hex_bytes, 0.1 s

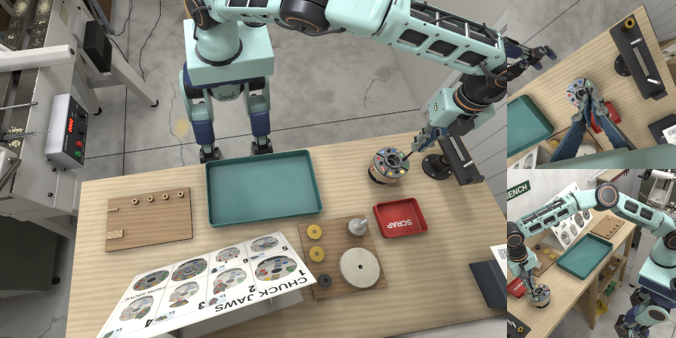R 422 636 350, -1 100 0, 99 1 -14, 4. Base. Camera 809, -2 91 41, 100 2 0

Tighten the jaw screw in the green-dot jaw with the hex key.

7FE8008087FD7FF7F7FFF800800800
